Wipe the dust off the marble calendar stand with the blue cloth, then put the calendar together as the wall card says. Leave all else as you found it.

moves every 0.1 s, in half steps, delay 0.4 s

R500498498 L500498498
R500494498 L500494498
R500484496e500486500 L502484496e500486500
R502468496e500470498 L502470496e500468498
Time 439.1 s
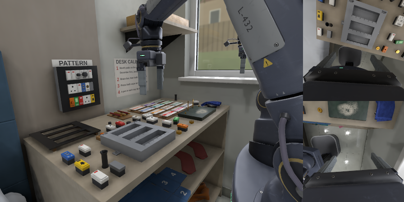C512 R624510479500600500548500588110e623446400 L503519393500600500548500588110e530451320

R502456496e500456500 L502456496e500456500
R502446498e500456500 L500448498e500454500
R500444498e500456500 L500444498e502456500
R500450498e500458500 L502450498e500456500
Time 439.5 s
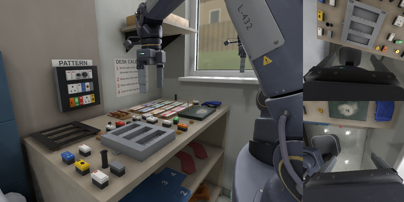C512 R624508479500600500548500588110e623445401 L503516393500600500548500588110e530451320

R500456496e500456500 L502454498e500456500
R502456496e500456500 L500458498e500456500
R502454496e500456500 L500454496e500456500
R502454498e500456500 L502456496e500456498
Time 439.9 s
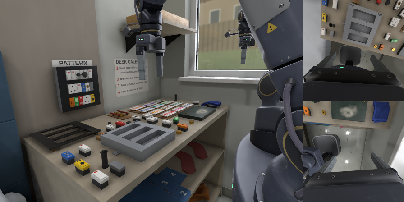C512 R624497479500600500548500588110e623436400 L502506393500600500548500588110e530441320

R500456498e500456500 L502456496e500456500
R500456498e500456500 L500456498e500456500
R500454496e500456500 L500454498e500456500
R502458496e500456500 L502460496e500456500
